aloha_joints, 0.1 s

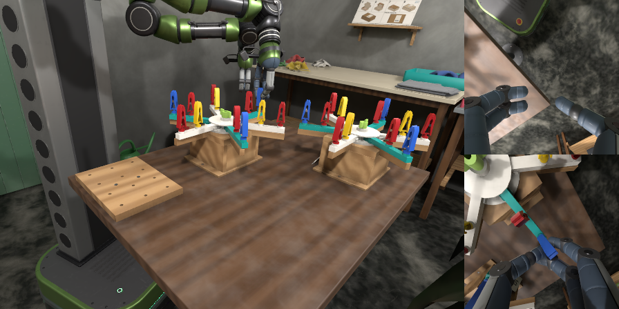R joints -54 39 45 -33 -93 -77, 466 228 154, -8 7 -99, -65 75 10, 0, tips 0 -1 140, 12 18 147, -12 -5 140. L joints 32 -12 106 -40 -91 -95, 302 441 107, 0 0 -100, -47 88 0, 37, tips 0 28 130, 12 -27 131, -12 -26 131. Torso joints 733. Base. Camera 770 -590 354, -40 82 -42, 89 46 5
[0.550, -0.218, 1.855, -0.697, -1.580, -1.662, 0.30, 0.000, 0.028, 0.130, 0.012, -0.027, 0.131, -0.012, -0.026, 0.131, -0.936, 0.686, 0.788, -0.576, -1.626, -1.344, 0.00, 0.000, -0.001, 0.140, 0.012, 0.018, 0.147, -0.012, -0.005, 0.140, 0.733, 0.000, 0.000, 0.000]

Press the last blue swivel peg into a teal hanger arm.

[0.550, -0.215, 1.855, -0.697, -1.583, -1.665, 0.30, 0.000, 0.028, 0.130, 0.012, -0.027, 0.131, -0.012, -0.026, 0.131, -0.935, 0.682, 0.764, -0.580, -1.606, -1.332, 0.00, 0.000, 0.027, 0.119, 0.012, -0.020, 0.127, -0.012, -0.021, 0.129, 0.733, 0.000, 0.000, 0.000]
